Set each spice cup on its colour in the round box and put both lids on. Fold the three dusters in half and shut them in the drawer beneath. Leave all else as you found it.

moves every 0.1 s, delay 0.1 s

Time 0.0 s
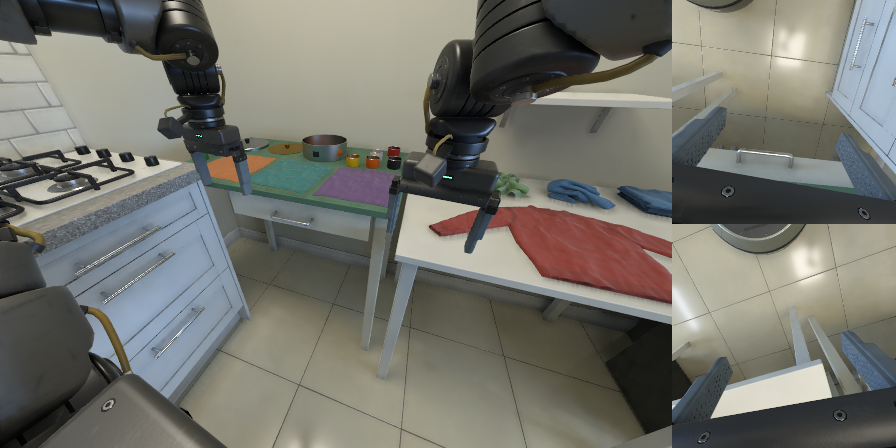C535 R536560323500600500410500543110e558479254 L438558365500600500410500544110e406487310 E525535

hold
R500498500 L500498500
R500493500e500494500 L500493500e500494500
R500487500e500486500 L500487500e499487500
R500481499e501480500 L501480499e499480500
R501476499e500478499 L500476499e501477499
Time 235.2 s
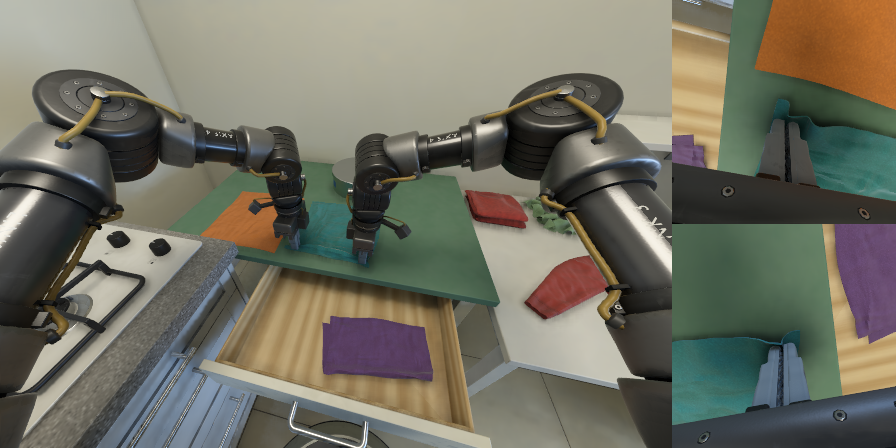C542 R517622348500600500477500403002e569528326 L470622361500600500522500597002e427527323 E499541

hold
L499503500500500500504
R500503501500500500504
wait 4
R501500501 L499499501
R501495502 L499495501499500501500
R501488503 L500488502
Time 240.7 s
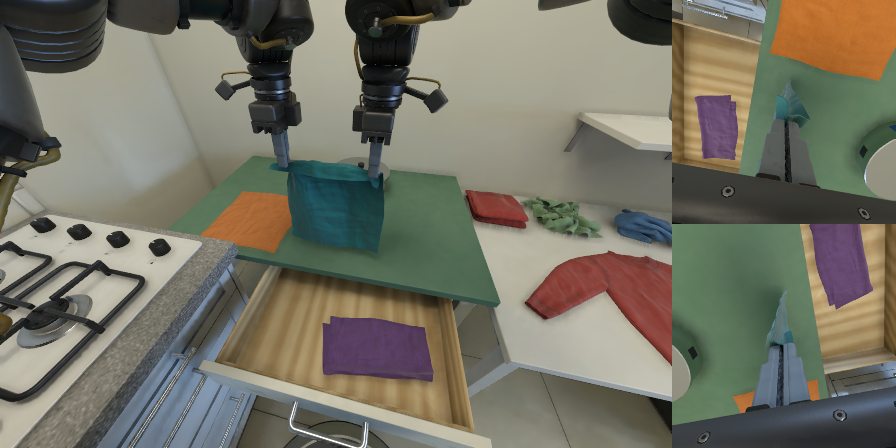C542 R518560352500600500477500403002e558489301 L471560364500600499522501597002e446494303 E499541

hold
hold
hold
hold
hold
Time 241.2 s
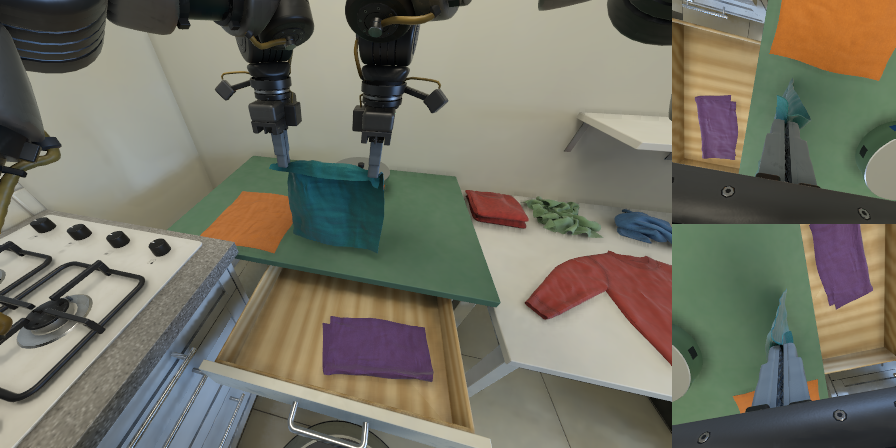C542 R518560352500600500477500403002e558489301 L471560364500600499522501597002e446494303 E499541

hold
hold
hold
hold
hold
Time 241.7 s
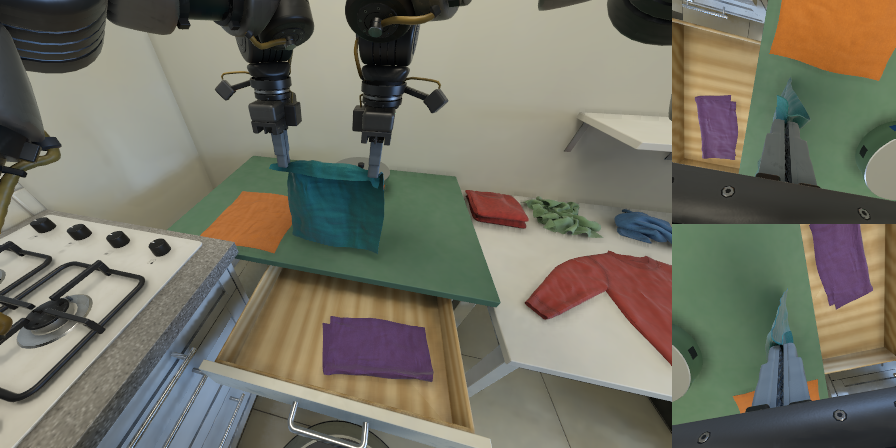C542 R518560352500600500477500403002e558489301 L471560364500600499522501597002e446494303 E499541

hold
R500500499 L500500499
R499500496 L499500496
R498500492e505495495 L498500492
R497500487e506492492 L496499487500501500500
R495500483e508494493 L494499483
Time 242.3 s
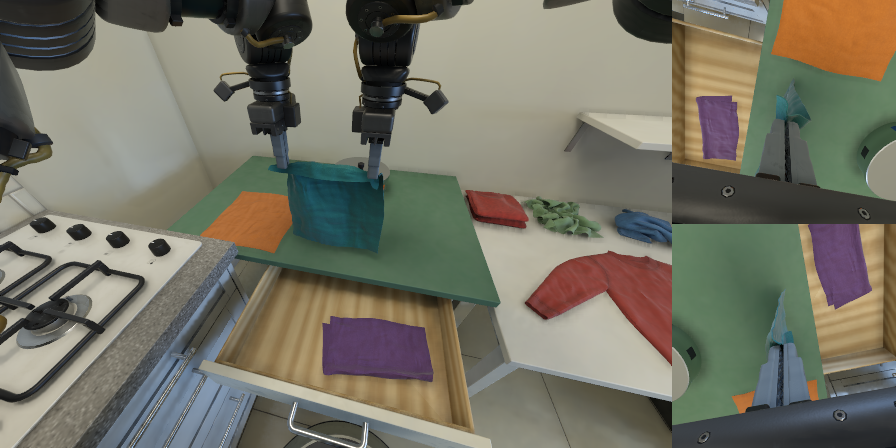C542 R517560350500600500477500403002e558489300 L471560362499600499522501597002e444493302 E499541

R494499479e511495494 L494500479
R494500477e512496495 L493501476
R493500476e511496496 L493500475e471490489
R493501475e510497496 L493500475e474488486
R493501475e510498496 L493501475500500500500e476491487
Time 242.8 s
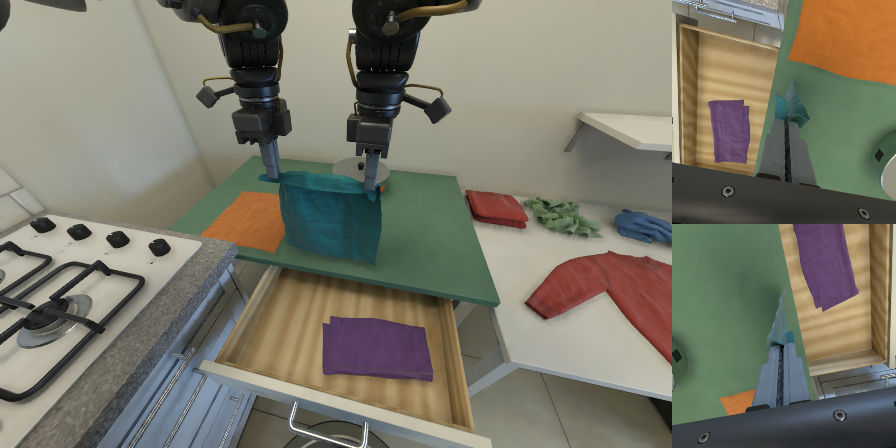C542 R514560340500600500477500403002e563486297 L467560351499600499523501597002e430489298 E499541

R494502474500500501500e509499497 L494502475e475495490
R494503476 L494504476e476497492
R494505476 L494505476e477498493
R493507476 L494506476500500500500e478500494
R494508476 L494508476e478502494
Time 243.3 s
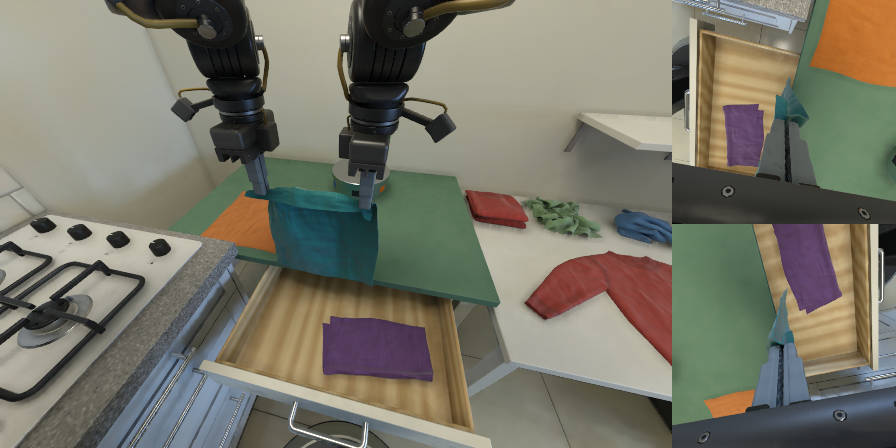C542 R511562327499600501477500403002e568485296 L464562339500600500523500597002e418486293 E499541

R495509477 L494509477e480502495
R495511478 L494510477e482503496
R495512479 L495511478e483503497
R495512478 L495512478
R495512478 L495512478
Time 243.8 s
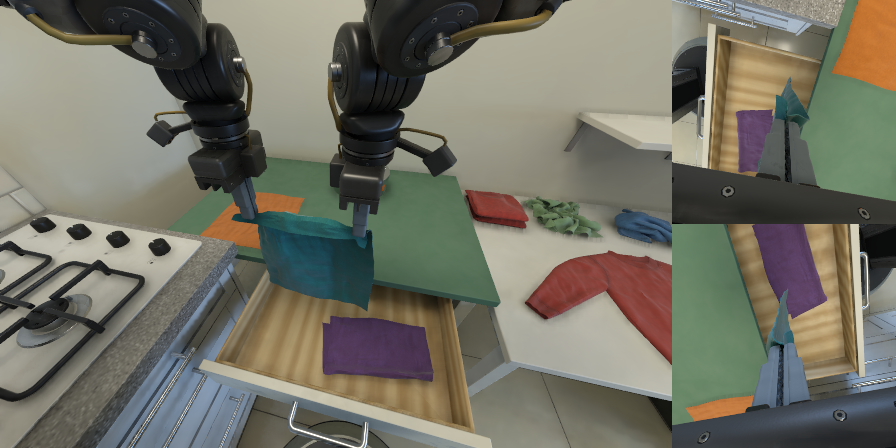C542 R508567315499600500477500403002e569486297 L461566327500600500523500597002e408487291 E499541

R495512478 L495512478
R495512478 L495512478
R495512479e495508508 L495513478
R495514479 L495514479
R496515481 L496515481
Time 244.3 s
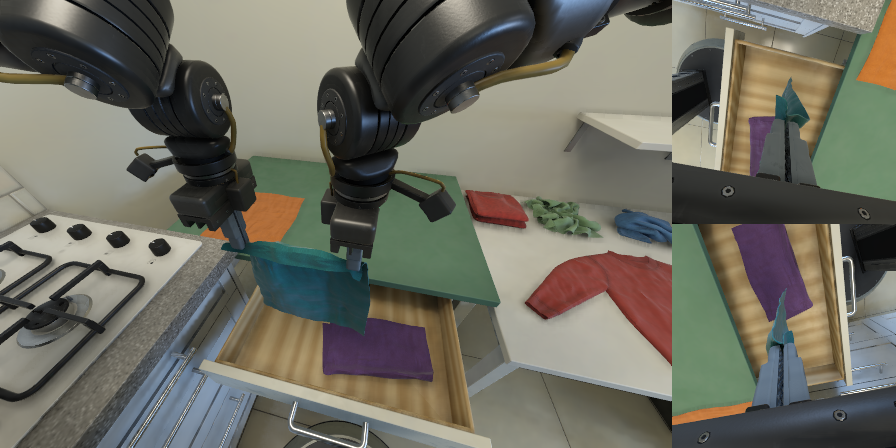C542 R505573304499600501477500403002e568489300 L458573315500600500523500597002e400489290 E499541

R496517484 L497517483
R497520486 L497520486e495506505
R498523490 L498523491e498508509
R499524494 L499524494e500510512
R499523498 L499523497e501511512
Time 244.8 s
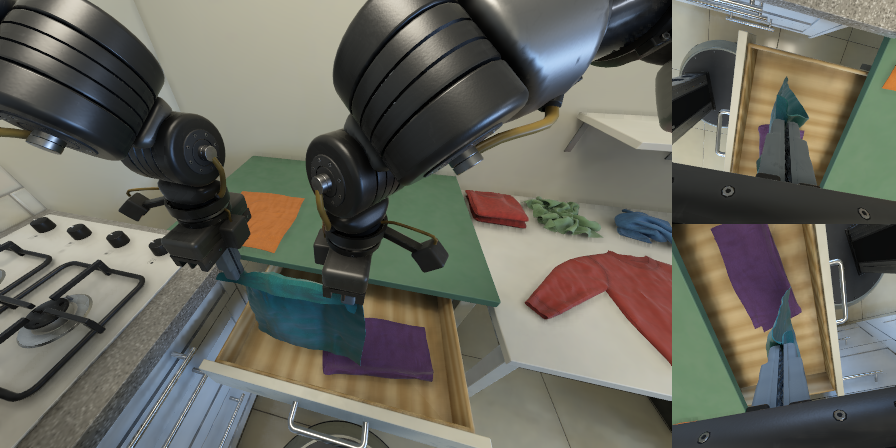C542 R503583296499600500477500403002e563493305 L456583307500600500523500597002e398493293 E499541

R499519499 L500519498e502509510
R500514499 L500515499e502507508
R501510498 L500510499e501505506
L500505499e500503504
Le499501502
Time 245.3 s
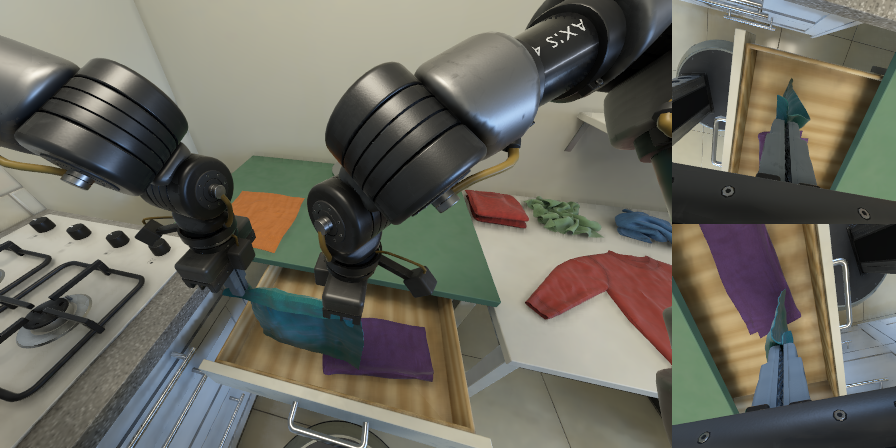C542 R503592295499600500477500403002e560498309 L456592306500600500523500597002e399498298 E499541

R500500500
hold
hold
hold
hold
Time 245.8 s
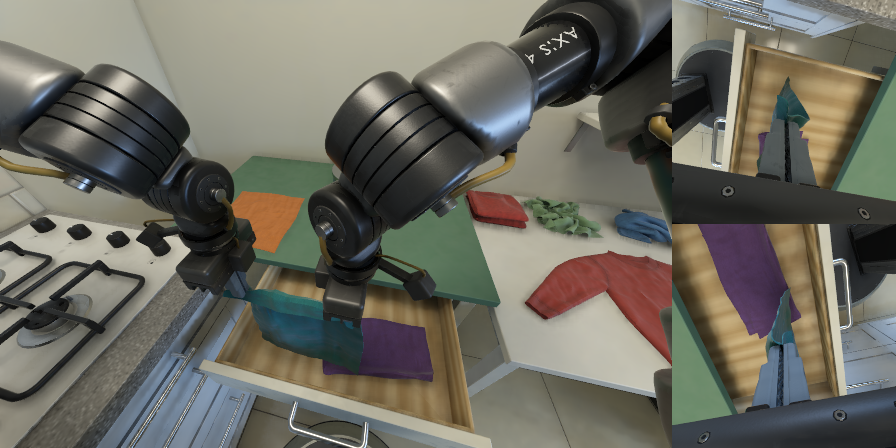C542 R503593295499600500477500403002e560499309 L456593306500600500523500597002e399498298 E499541

hold
hold
R500501502 L500502501
R500503504 L501504503
R501506506 L501506506
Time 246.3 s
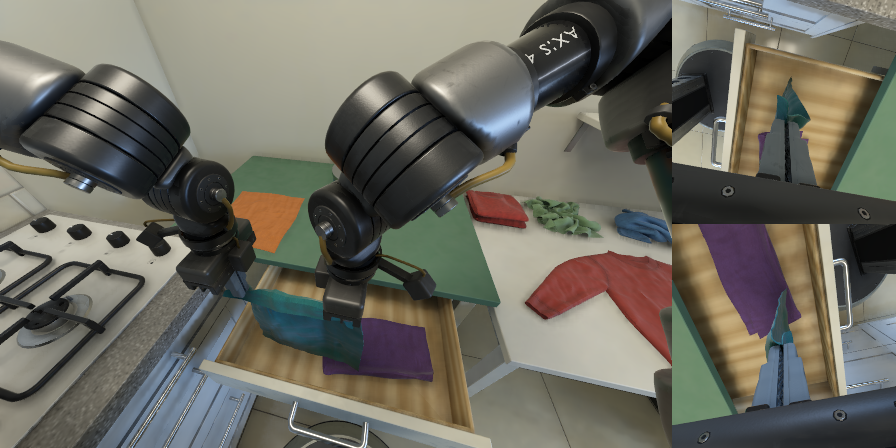C542 R503593295499600500477500403002e560499309 L456593306500600500523500597002e399498299 E499541

R502508507 L502507508
R503509509 L502509510
R503510510 L502510510
R503511511 L503511510
R502511511 L503511511
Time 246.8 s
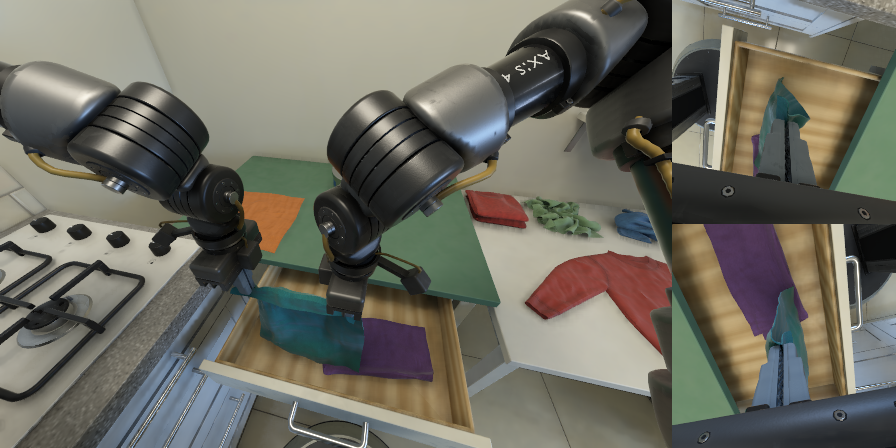C542 R504597299499600500477500403002e560502312 L457597310500600500523500597002e400502302 E499541

R502510511 L503511511
R503511511 L502510511
R503511510 L502510510
R503510510 L502511511e505506506
R502510511 L503511511
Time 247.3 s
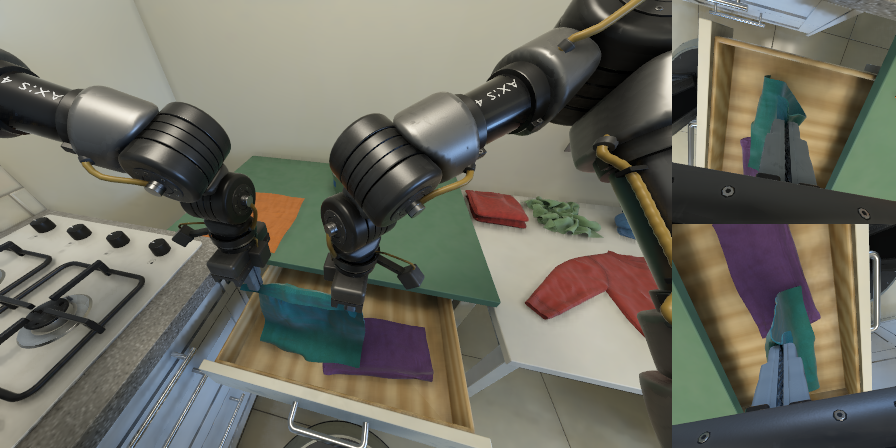C542 R505603305499600500477500403002e561507315 L458603316500600500523500597002e403506307 E499541

R502511511 L503511511
R503511511500500499500 L502510511
R503511511e500505503 L502510511
R502511510 L502511510
R502510510 L503511510
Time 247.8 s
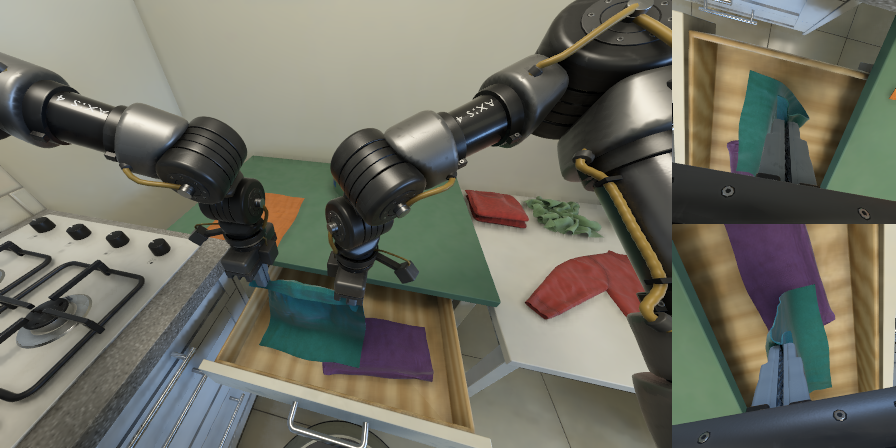C542 R507608311500600500477500403002e562511318 L460608322500600500523500597002e406510310 E499541

R503510511 L503511510
R503511511 L503511511
R503511511 L502511511
R503510511 L502510511
R502510511 L502510511
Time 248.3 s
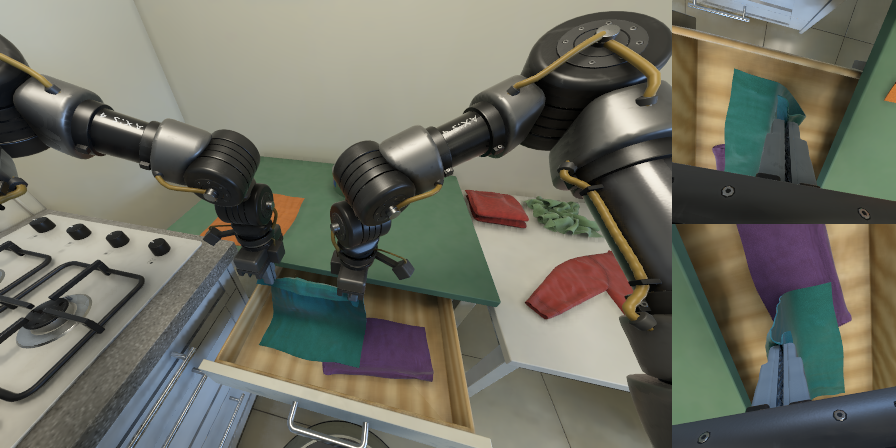C542 R508614316500600500477500403002e563516320 L461614327500600500523500597002e408515314 E499541

R502511511 L503511510
R503511511 L503511511
R503511510 L502511511
R503511510 L502511511
R502510511 L502510510
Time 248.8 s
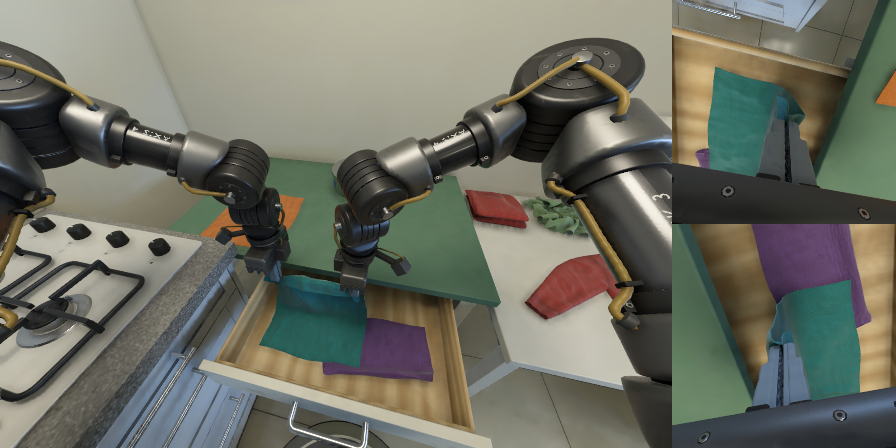C542 R510620323500600500477500403002e564522323 L462620334500600500523500597002e411521318 E499541

R502510511 L502510510
R503511510 L503511510e507507505
R503510509 L503510510e506505504
R502508508 L502508508
R501506506 L501506506
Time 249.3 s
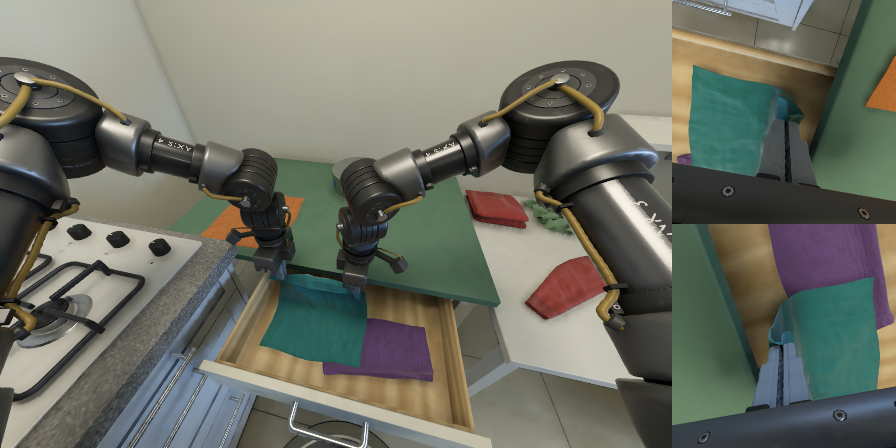C542 R511626328500600500477500403002e564526324 L464626339500600500523500597002e414524320 E499541

R501504504 L501504505
R500502502
hold
R500500500
hold
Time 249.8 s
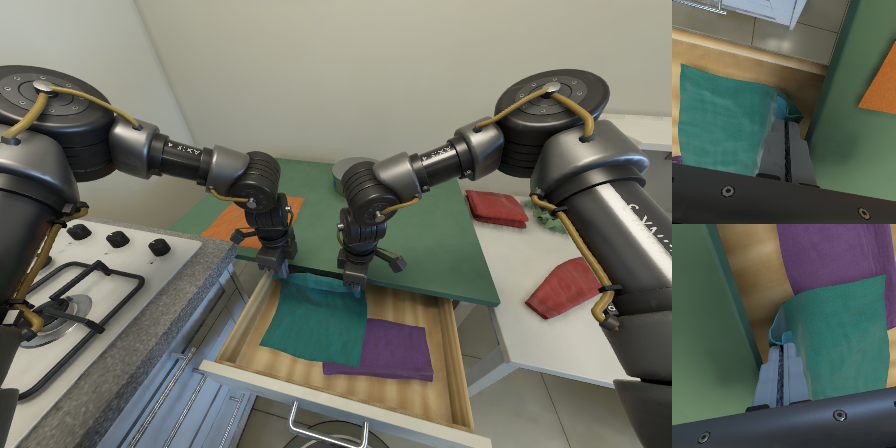C542 R511628330500600500477500403002e564527325 L464628341500600500523500597002e415526321 E499541

hold
R500500498 L500501498
R500501495 L499502495
R499502492 L499503492
R499503489 L499503489
R499504487 L499504487
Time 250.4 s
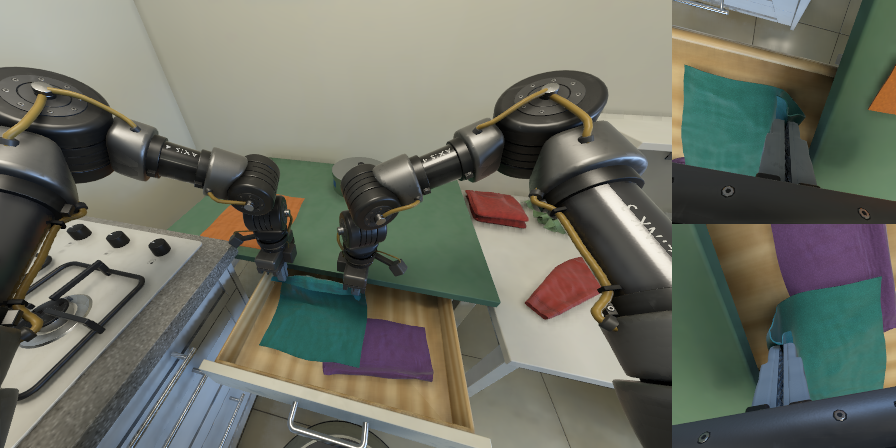C542 R511628327500600500477500403002e564528325 L464629338500600500523500597002e414527321 E499541

R499505486e495500500 L499505486
R498505485 L499505485500499500500
R498505484 L498505485
R499505485 L498505485
R499506486 L498505485
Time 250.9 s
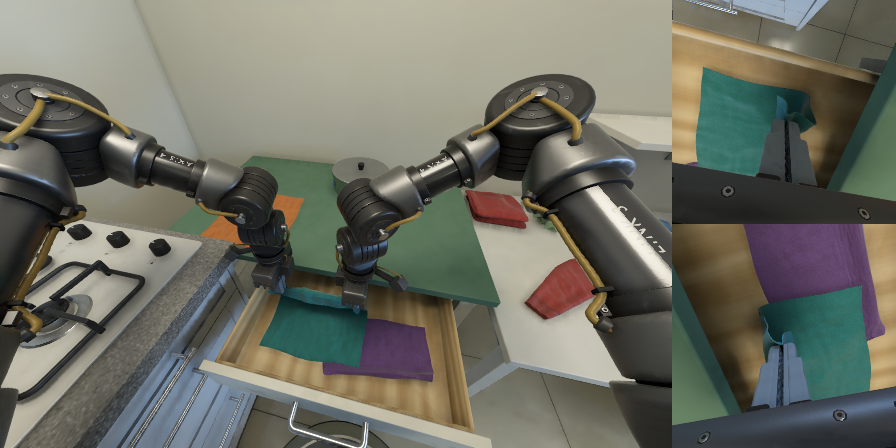C542 R510631320500600500477500403002e562529325 L463631331500600500522500597002e413528321 E499541

R499506485 L499505485
R498506485 L499506485e499500500
R498506485 L498506485
R498506485 L498506485
R498506486 L499506486
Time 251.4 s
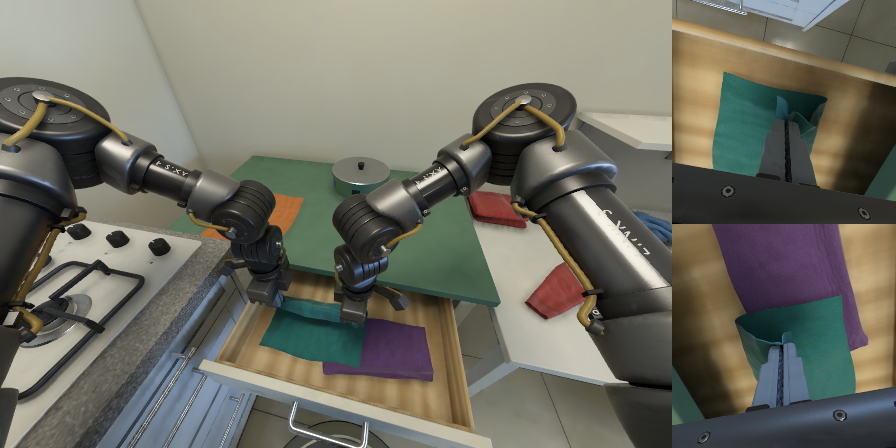C542 R509634312500600500477500403002e559531326 L462634323500600500522500597002e412529321 E499541

R498507486 L499507486
R498507486 L498507485
R498506485 L498507485
R498506485 L498507486
R498507486 L498507486
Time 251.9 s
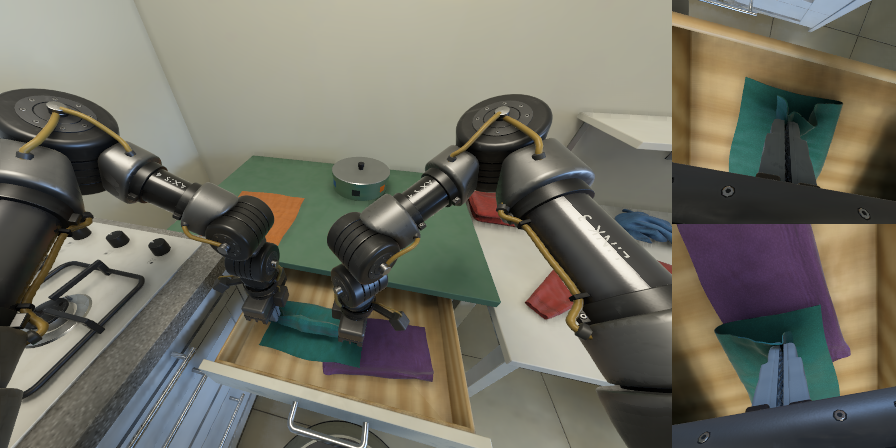C542 R508637305500600500477500403002e555534327 L461638316500600500522500597002e412532322 E499541

R499506488e491503500 L498506487
R499505489e492502500 L499505489
R499504491e493502500 L500504492
R500503494 L500503494
R500502497
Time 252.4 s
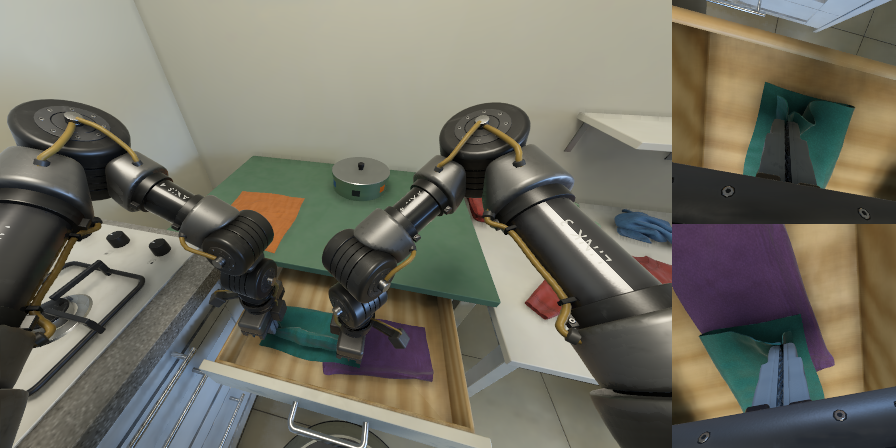C542 R507640299500600500477500403002e550537327 L461641310500600500522500597002e413535323 E499541

hold
hold
hold
R500498502 L500498502
R501496505 L501496504
R502494508 L501494508
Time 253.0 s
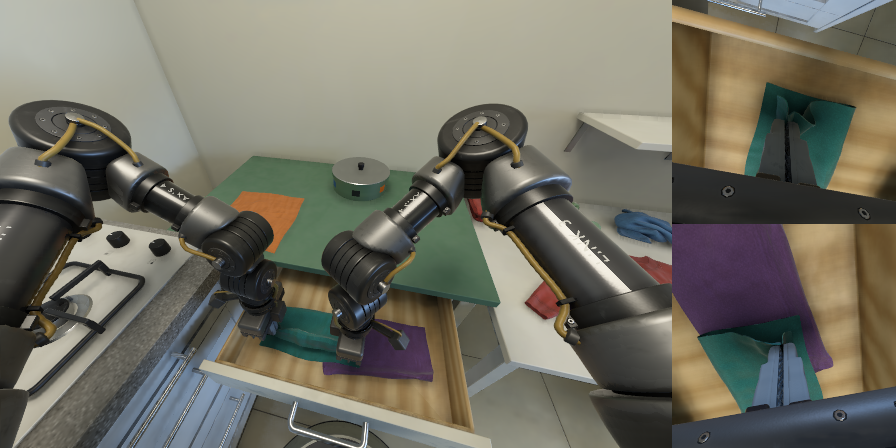C542 R507640299500600500477500403002e549537327 L461640310500600500522500597002e413535323 E499541

R502492511 L502492510
R502490513 L502490513
R502490515 L502489515
R503489516 L502489516
R503489516 L503490516e499490497
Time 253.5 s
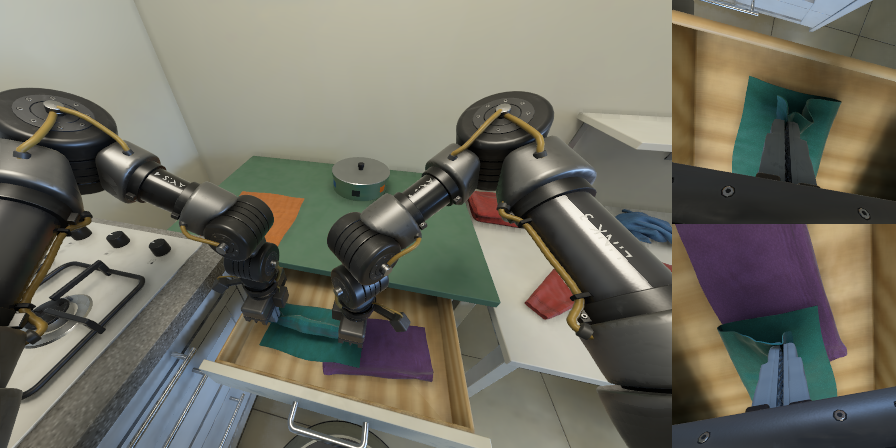C542 R509635306500600500477500403002e556532326 L462635317500600500522500597002e412531321 E499541

R503489516 L503490516e500490497
R503490516 L503490516500501500500e500493498
R503492517 L503491517e501493498
R503493518 L503493517
R504494518 L504494518
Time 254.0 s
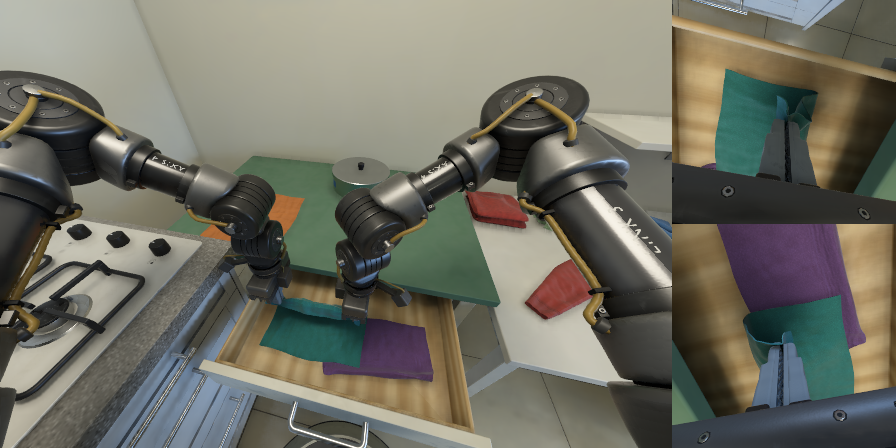C542 R510630315500600500477500403002e561528325 L463630326500600500523500597002e412526320 E499541

R504495518 L504495518
R504496518 L504496518
R503497518 L504497518
R503498517 L503497517
R503498514e503496499 L503498515
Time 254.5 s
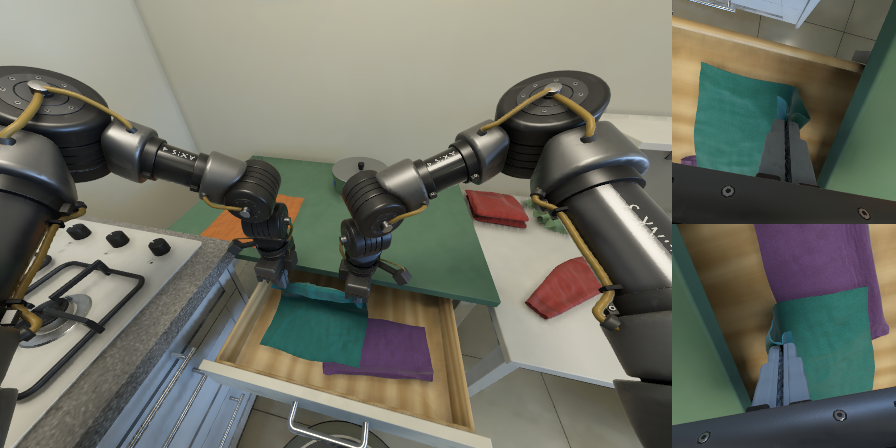C542 R512628324500600500477500403002e565528325 L465628335500600500523500597002e414526321 E499541

R503498510 L502498511
R502499507 L502499507
R501499504
L500500501
hold
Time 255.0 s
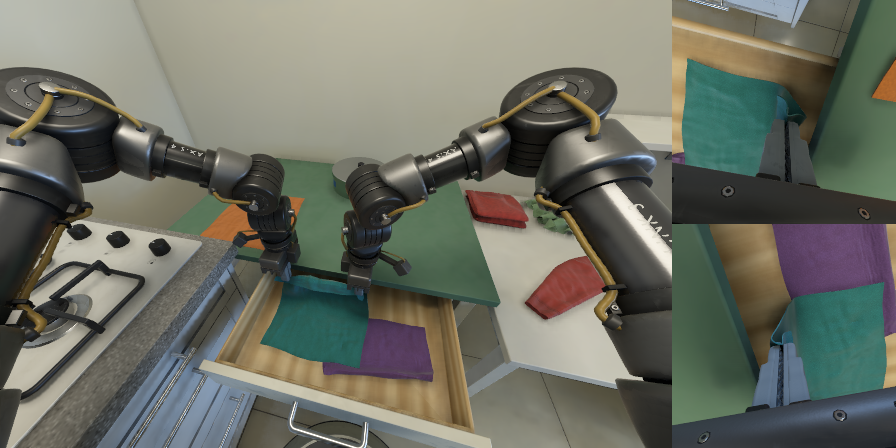C542 R513628328500600500477500403002e566527325 L466628339500600500523500597002e416526321 E499541

hold
R500502498 L500501499
R499503497 L500503498
R499506496 L500506496
R499507495 L499508494
R500509492 L499510493
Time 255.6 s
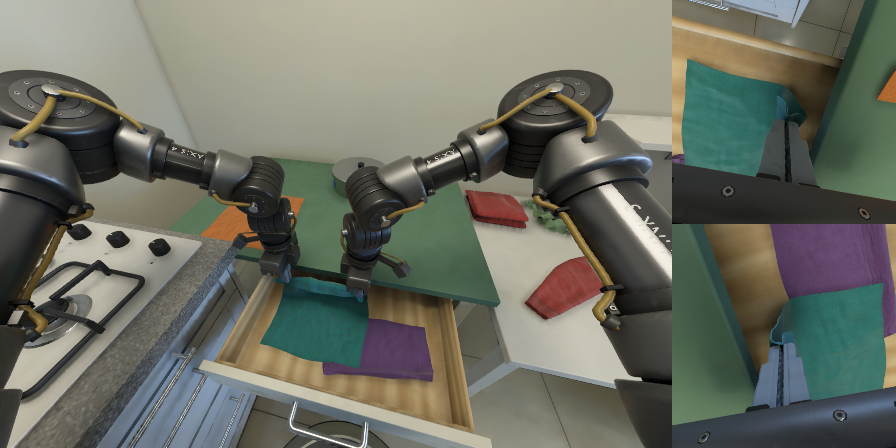C542 R513630327500600500477500403002e565529325 L466630338500600500523500597002e416528322 E499541

R499509491 L499511492
R499509490500499501500 L499510491
R499508490 L499510490
R499508489 L499509489e499503501
R498507488 L498508489e499503501
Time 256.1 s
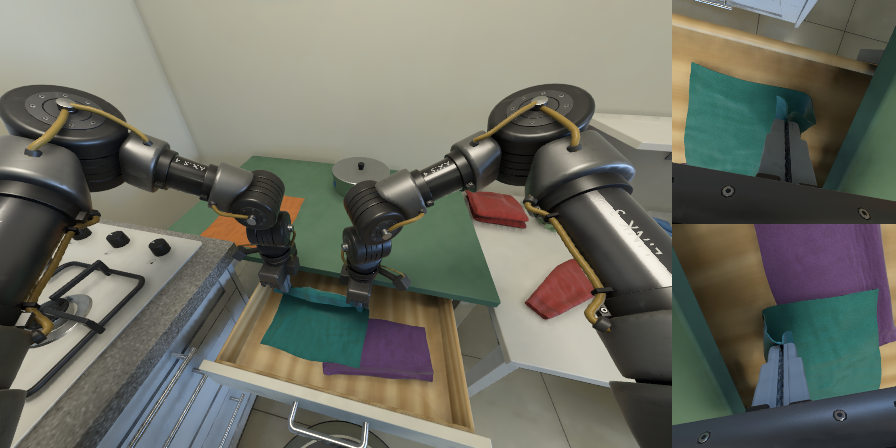C542 R512634323499600500478500403002e565532326 L466635334500600500523500597002e415531322 E499541

R498507488 L498507488e498504501
R498507488 L498507488e497505501
R498507488 L498507487e498505501
R497506488 L498507488e498505501
R497505487 L498506487e498505501
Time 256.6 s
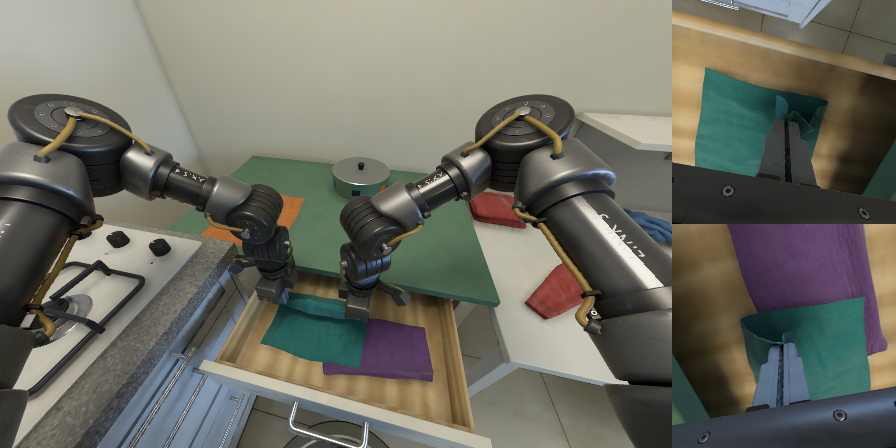C542 R511638317499600500478500402002e562535327 L464639328500600500523500597002e415533323 E499541

R497505487 L498506487e498504501
R498505488 L497505487e498501500
R498505488 L497505487
R497504488 L497505487
R497504487 L497505487
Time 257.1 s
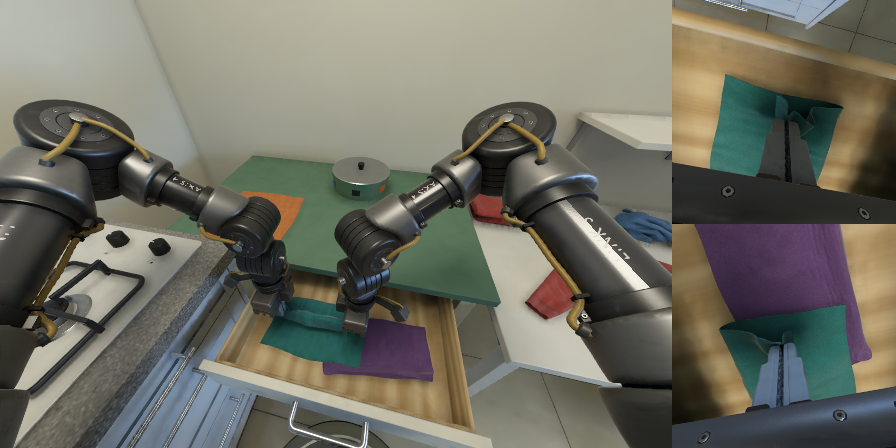C542 R510640310499600500478500403002e557537327 L463642320500600500523500597002e414535323 E499541

R497504487 L497505487
R497504488 L497504487
R498504489 L497504488
R498503490 L498504490
R498502492 L499503492
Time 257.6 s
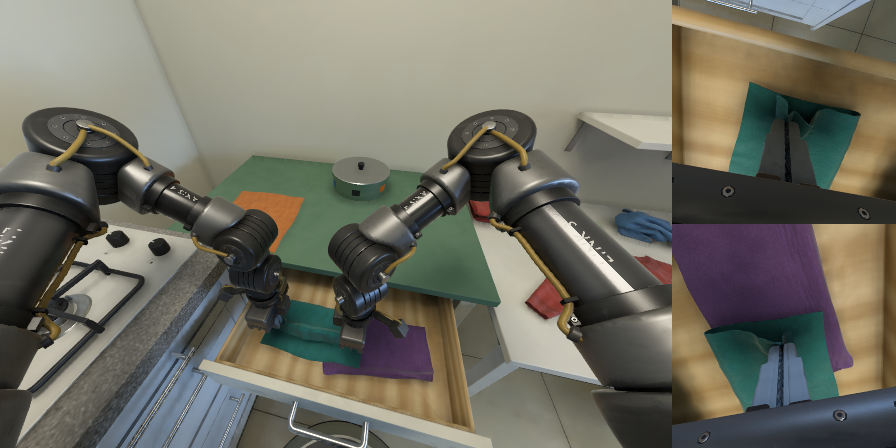C542 R508642304499600500478500402002e554539328 L462644314500600500523500597002e414537324 E499541

R499502494 L499502495
hold
L500500499
hold
hold
R500501500 L500502500500499500500
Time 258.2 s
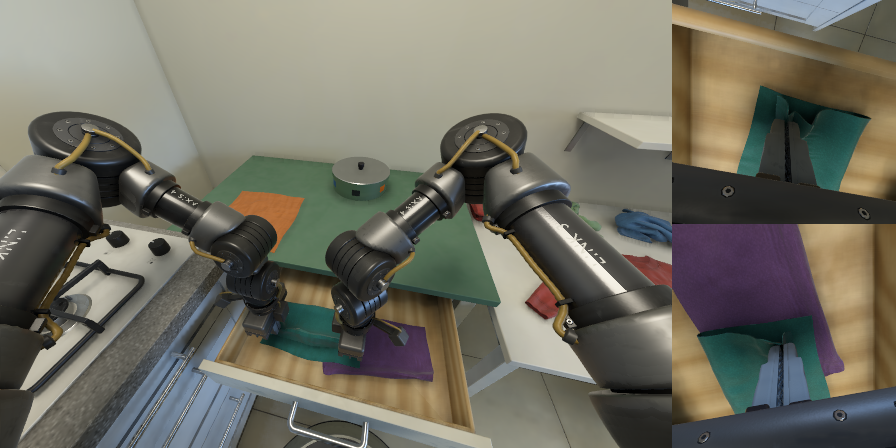C542 R508643301499600500478500402002e552540328 L461645312500600500523500597002e414538324 E499541

R500503500499501499500 L500504500
R500504500 L500506500
R500504501 L500505501
hold
R500501500
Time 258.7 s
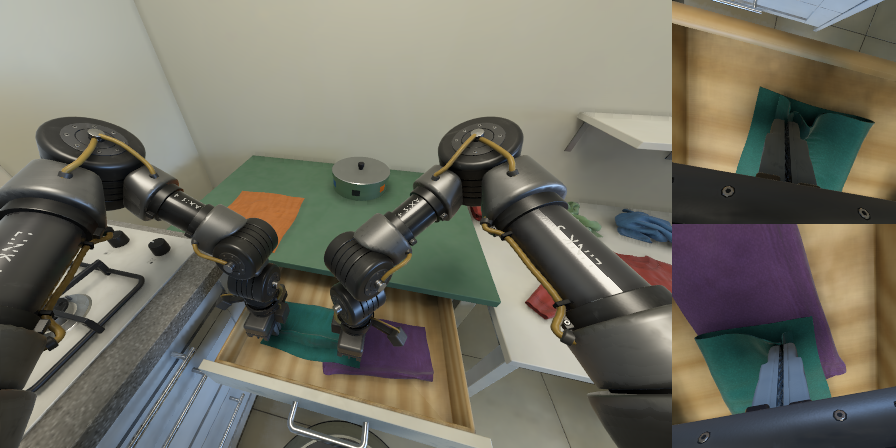C542 R508645301500600499477499403002e552541328 L461647312500600500522500597002e414540324 E499541

hold
hold
R500500500501500500514 L500500500500500500514
hold
R500500500500500500500
hold
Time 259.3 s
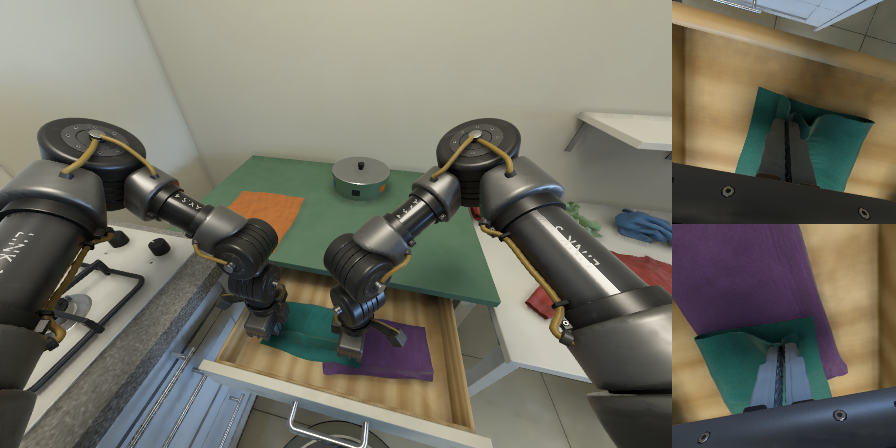C542 R508645302500600500477500403012e551542328 L461647312500600500522500597002e414540324 E499541

hold
hold
hold
hold
R500495499e497492498 L500495499
R500489498 L499489499
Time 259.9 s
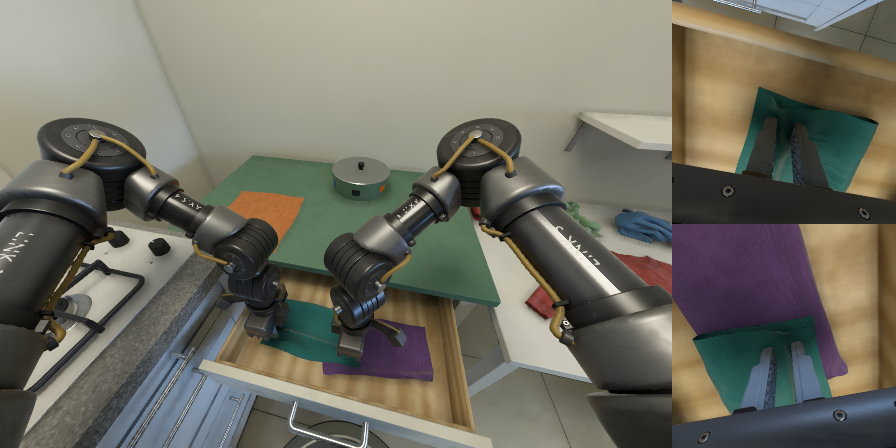C542 R508645301500600500477500403016e551541327 L461647312500600500522500597016e414540324 E499541

R500482498 L499481499
R500476498 L500476499
R500471502 L501470501e497472492
R502469506 L501467504e497467489
R503469512 L502467510e496470489
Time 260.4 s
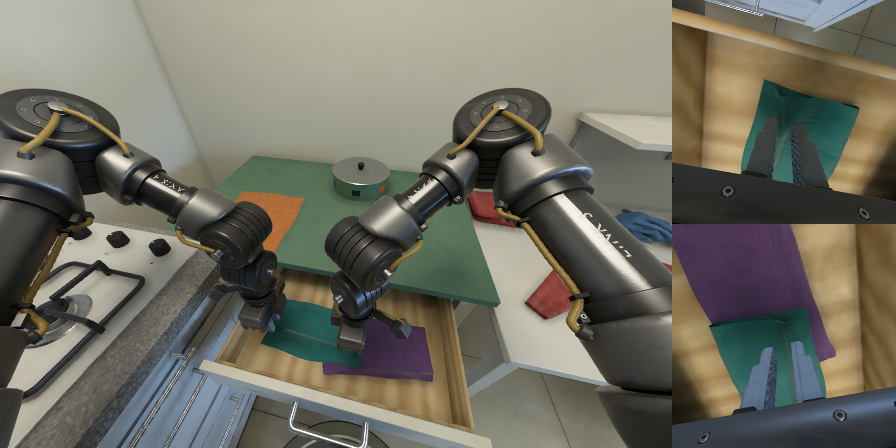C542 R508634302500600500477500403016e552532326 L461635312500600500522500597016e412532322 E499541

R504471517 L504469516
R504472520 L505471520
R505474521 L505473521
R505474521 L505473522
R505474521 L505473523
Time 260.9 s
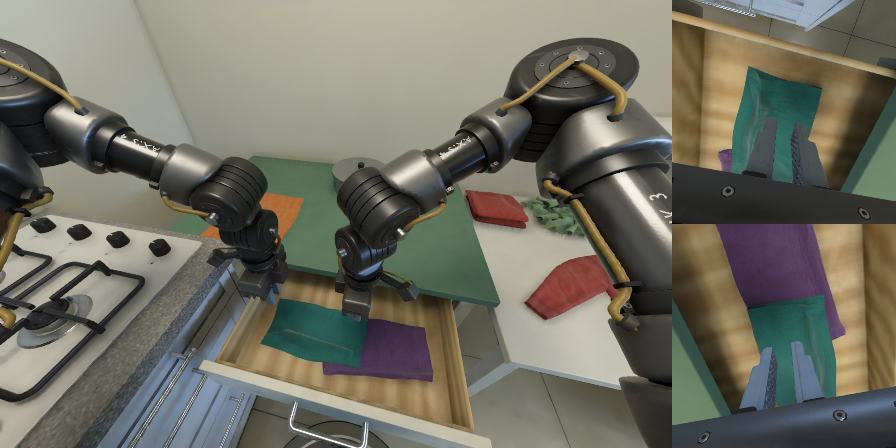C542 R510619311500600500477500403016e562520322 L463620321500600500522500597016e411519317 E499541

R505474522 L505473523
R505475523 L505474523
R505475523e510483490 L506474524e508484493
R505476523e508484490 L506475524
R505478521e506487492 L505477522
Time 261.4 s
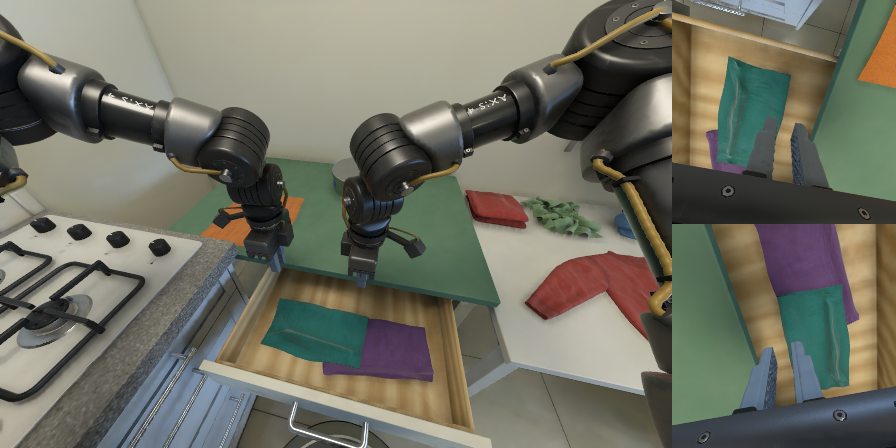C542 R513605323500600500477500403016e569512318 L466606333500600500522500597016e412511313 E499541

R505481519e505490494 L504480519
R503486514 L503486515
R502491510 L502491510
R501495505 L501495505
hold
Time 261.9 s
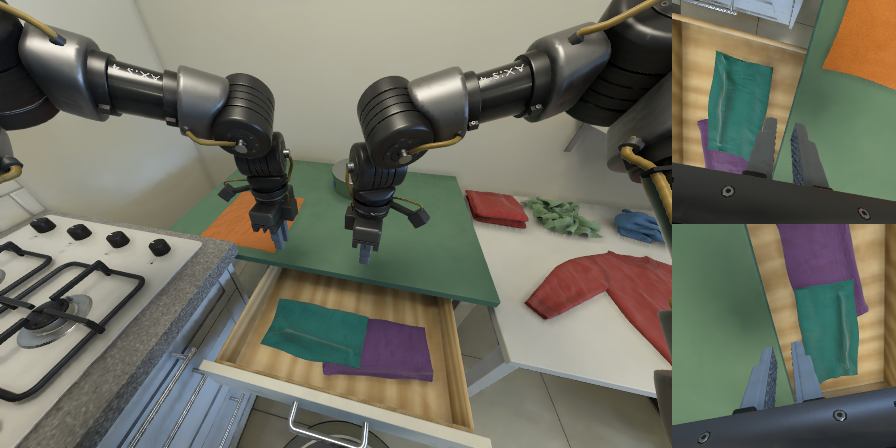C542 R515598331500600500477500403016e571507315 L468598341500600500522500597016e417506311 E499541

hold
hold
R500498500 L500498500
R500491500e500491499 L500491500e500491499
R500482500e500482499 L500482500e500482499
R500476499e501477499 L500475499e500477499
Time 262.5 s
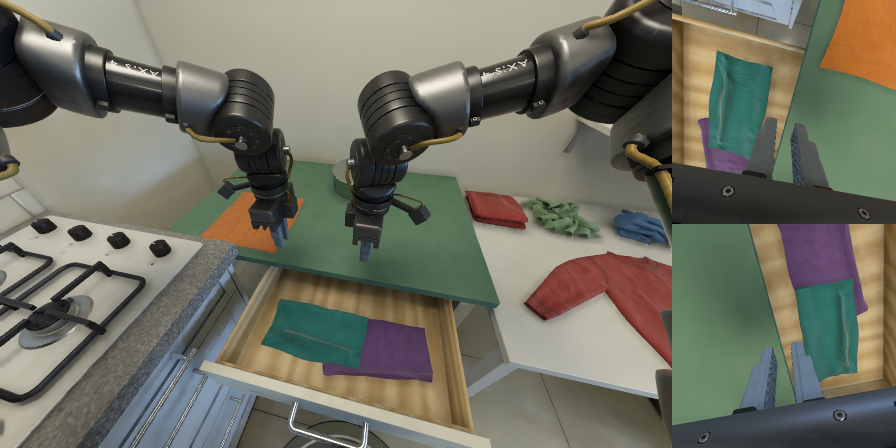C542 R515597331500600500477500403016e571507314 L468597342500600500522500597016e417507311 E499541

R500474499e501477499 L500474499e500477499
R500477500e501478499 L500477500e500478500
R500479501e500478500 L500479501e500479500
R500482500e500480501 L500482500e500480501
R500486500e500483502 L500486500e500483503
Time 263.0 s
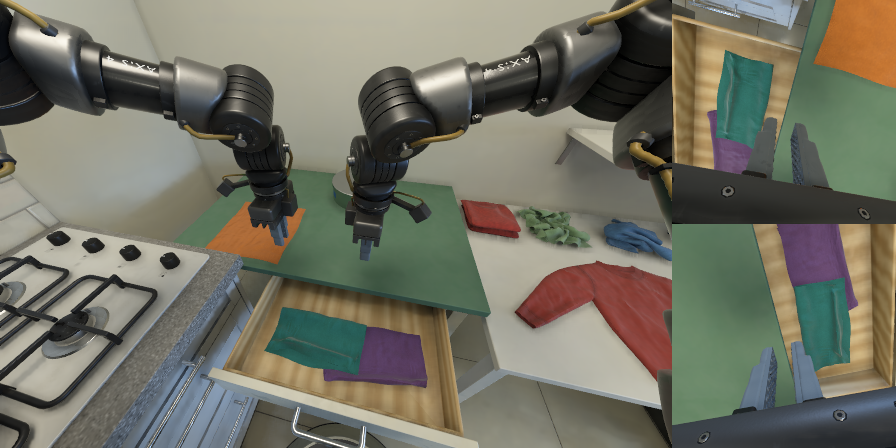C542 R515596331500600500477500403016e571507314 L468596342500600500522500597016e417506310 E499541

hold
hold
L500501500
hold
hold
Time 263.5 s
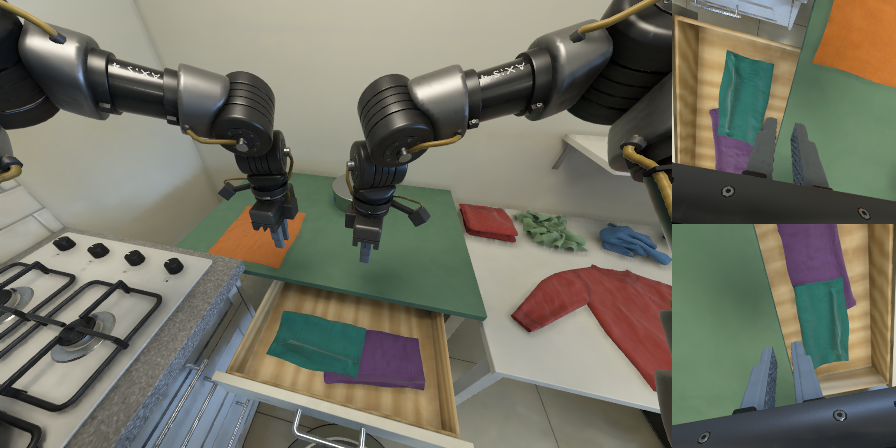C542 R515598331500600500477500403016e571506314 L468598342500600500522500597016e417506311 E499541

R500499499 B502500502
B511500511
B526501526
L498502503 B540502542
R496503506 B551502552
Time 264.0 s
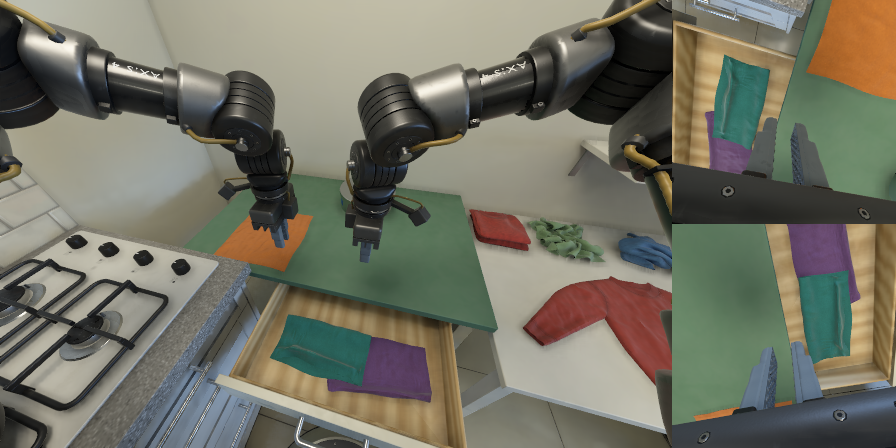C541 R514597331500600501477501403016e572507313 L468597342500600501522499597016e418506312 E499541

B556503556
R498500501500499500500 B556503557
R500499498 B550502552
B540502540
B524501525
